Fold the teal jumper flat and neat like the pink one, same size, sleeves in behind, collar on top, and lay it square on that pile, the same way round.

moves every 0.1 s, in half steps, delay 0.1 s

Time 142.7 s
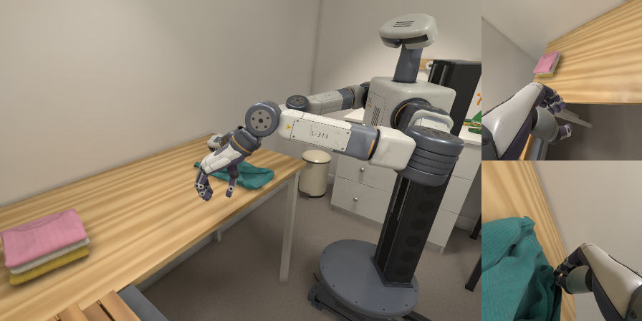C525 R475623543505578562417469547000t516540625i522552626m504546625r487547622l472549609e563570541 L489585397500600500600500490032t515477624i521430625m504430625r488429622l472427609e591549373

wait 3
Rt503532484i497481491m501494496r500503500l500502500
Rt501513493i498496497m500507499r500507500l499509501
Rt499491499i499512500m500519500r500517500l498518501
Rt499483500i499515500m500522501r500520500l500518500
Rt500480501i500518499m501518500l501511499
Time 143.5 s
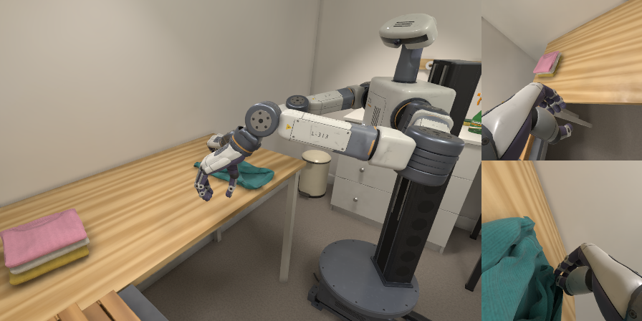C525 R475623543505578562417469547005t515538623i521558626m504558625r487559622l471562610e563570541 L489585397500600500600500490032t515477624i521430625m504430625r488429622l472427609e591549372

Rt500489500i500509499m501508500l501506499
Rt500497500i500502499m500501500l501503500
Ri500499500
hold
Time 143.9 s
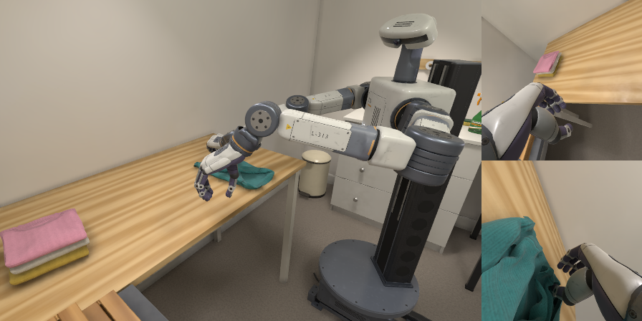C525 R475623543505578562417469547031t515524624i521570625m504569625r487570622l472572610e563570541 L489585397500600500600500490032t515477624i521430625m504430625r488429622l472427609e591549372

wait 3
R498498501
hold
R500496500
hold
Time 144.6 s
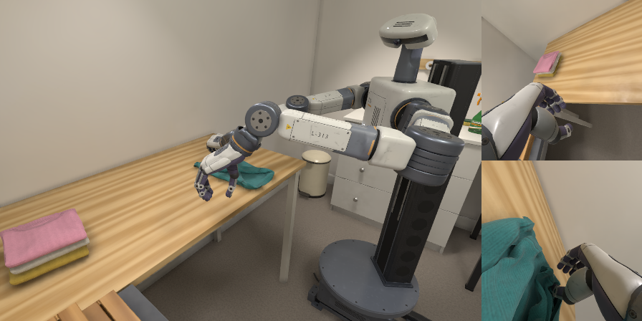C525 R475622543505578562417469547031t515524624i521570625m504569625r487570622l472572610e563569541 L489585397500600500600500490032t515477624i521430625m504430625r488429622l472427609e591549372

R501486497
R500472493
R503458491497498499500e493478526
R511454491493494500500
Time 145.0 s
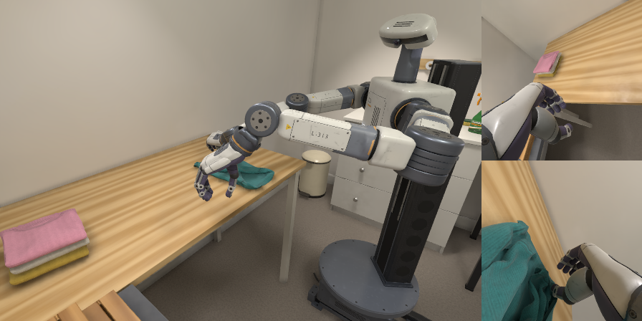C525 R475617541505579561417469546031t515524624i521570625m504569625r487570622l472572610e562566544 L489585397500600500600500490032t515477624i521430625m504430625r488429622l472427609e591549373

R521454496486490500500
R536460496477486498500
R550466496474482498500
R564468496473478499500
